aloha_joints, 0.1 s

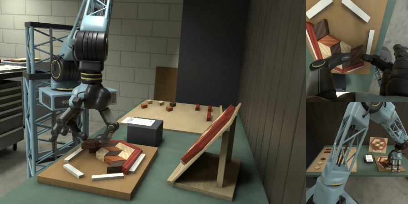R joints -10 35 -34 101 24 52 107, 697 -175 70, -1 0 -100, -79 -61 0, 26, tips 0 -27 158, 30 108 169, 0 23 160, -30 108 169. Torso joints 454. Base. Camera 1388 -508 361, -76 62 -21, 62 78 6
[-0.171, 0.606, -0.593, 1.768, 0.418, 0.906, 1.874, 0.17, 0.000, -0.027, 0.158, 0.030, 0.108, 0.169, 0.000, 0.023, 0.160, -0.030, 0.108, 0.169, 0.454, 0.000, 0.000, 0.000]

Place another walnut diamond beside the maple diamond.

[-0.171, 0.610, -0.591, 1.778, 0.425, 0.885, 1.868, 0.07, 0.000, -0.025, 0.157, 0.030, 0.108, 0.169, 0.000, 0.019, 0.159, -0.030, 0.108, 0.169, 0.455, 0.000, 0.000, 0.000]
